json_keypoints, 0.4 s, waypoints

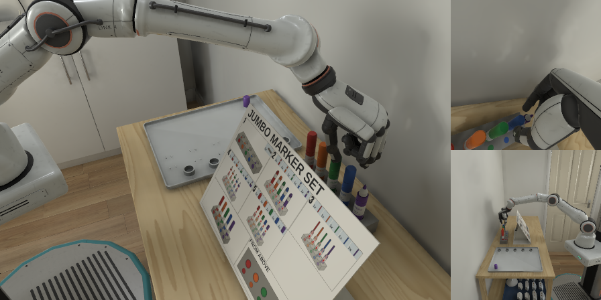R 688 -571 178, 1 -1 -100, 51 -86 1, 20, tips 21 38 176, 21 96 178, 9 62 105, -14 57 94, -31 55 84. Base. Camera 130 -900 715, 44 63 -64, 79 -61 -6
{"arm": {"points": [686.9, -569.5, 298.3, 677.4, -553.8, 178.0, 697.8, -588.3, 178.6], "thumb": [21.2, 37.5, 176.4], "index": [21.3, 96.2, 178.5], "middle": [9.3, 61.7, 105.1], "ring": [-13.9, 57.1, 94.0], "little": [-30.6, 55.0, 84.4]}, "base": [0.0, 0.0, 0.000]}

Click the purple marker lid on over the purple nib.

{"arm": {"points": [709.6, -489.7, 319.5, 698.1, -474.5, 199.3, 721.5, -507.2, 199.7], "thumb": [21.4, 37.5, 176.5], "index": [21.1, 95.5, 178.4], "middle": [9.2, 61.9, 105.4], "ring": [-14.0, 57.1, 93.3], "little": [-30.3, 55.0, 84.4]}}
